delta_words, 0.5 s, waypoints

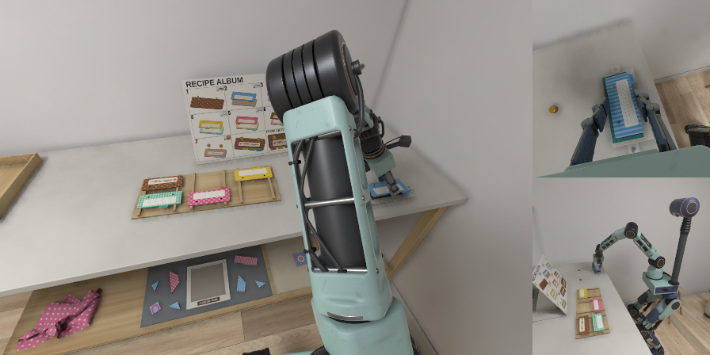R 392 536 556, 56 82 13, 23 0 -97, 55. Base. Camera 579, 0 68 74, 100 0 0

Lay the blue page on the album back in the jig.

R down 4 cw 1 open 15
